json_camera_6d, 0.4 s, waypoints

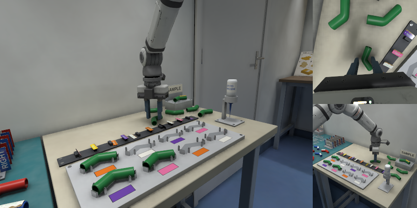R -9 46 667, 4 97 25, 93 5 -35, 36. Camera 235, -4 -97 -25
{"arm": {"position": [-0.009, 0.046, 0.667], "rotation": [0.355, -0.244, 0.902, 0.934, 0.050, -0.354], "gripper": 0.036}}

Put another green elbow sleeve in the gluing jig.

{"arm": {"position": [-0.009, 0.056, 0.670], "rotation": [0.356, -0.244, 0.902, 0.934, 0.050, -0.354], "gripper": 0.022}}
